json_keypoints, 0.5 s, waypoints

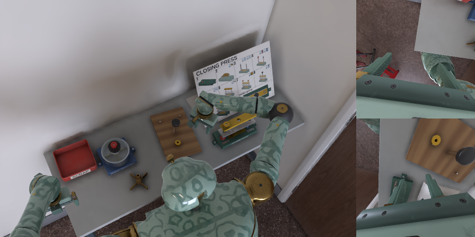R 481 -257 136, 0 -1 -100, 83 55 -1, 48. L 335 399 231, 0 0 -100, 0 -100 0, 110. Base. Camera -220 235 1559, 47 -25 -85, -42 -91 3
{"right": {"points": [482.0, -256.5, 255.7, 453.0, -276.1, 136.0, 509.8, -238.7, 135.5]}, "left": {"points": [334.2, 398.6, 351.4, 334.7, 334.1, 231.2, 334.7, 464.1, 231.7]}, "base": [0.0, 0.0, 0.000]}

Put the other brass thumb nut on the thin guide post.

{"right": {"points": [506.1, -167.7, 185.1, 489.2, -196.9, 65.1, 523.3, -138.0, 65.2]}, "left": {"points": [334.4, 399.2, 351.1, 334.9, 334.4, 230.9, 334.9, 464.4, 231.2]}, "base": [0.0, 0.1, 0.000]}
